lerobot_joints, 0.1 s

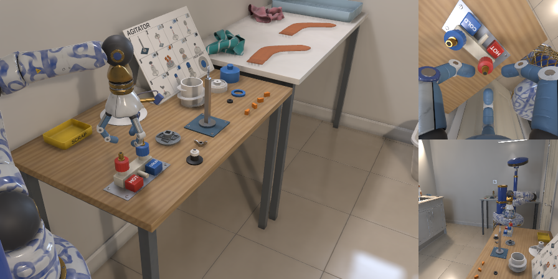R joints -26 67 -109 109 62 98 115, 385 -218 145, 0 -1 -100, -91 42 -1, 45, tips 0 -31 133, 26 15 133, -26 15 133. Torso joints 405. Base. Camera -594 -274 751, 84 -14 -53, -15 -99 2
{"j1.pos": -25.8, "j2.pos": 66.5, "j3.pos": -109.0, "j4.pos": 109.1, "j5.pos": 61.6, "j6.pos": 98.2, "j7.pos": 115.0, "grip.pos": 32, "thumb_x.pos": 0.0, "thumb_y.pos": -30.7, "thumb_z.pos": 132.7, "index_x.pos": 26.4, "index_y.pos": 15.4, "index_z.pos": 132.9, "middle_x.pos": -26.4, "middle_y.pos": 15.3, "middle_z.pos": 132.9, "t1.pos": 405.4, "forward.pos": 0.0, "left.pos": 0.0, "turn_left.pos": 0.0}

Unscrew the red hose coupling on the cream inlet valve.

{"j1.pos": -25.8, "j2.pos": 66.6, "j3.pos": -109.0, "j4.pos": 109.0, "j5.pos": 61.7, "j6.pos": 98.3, "j7.pos": 115.5, "grip.pos": 32, "thumb_x.pos": 0.0, "thumb_y.pos": -30.8, "thumb_z.pos": 132.7, "index_x.pos": 26.7, "index_y.pos": 15.5, "index_z.pos": 133.0, "middle_x.pos": -26.7, "middle_y.pos": 15.4, "middle_z.pos": 133.0, "t1.pos": 405.4, "forward.pos": 0.1, "left.pos": 0.1, "turn_left.pos": 0.0}
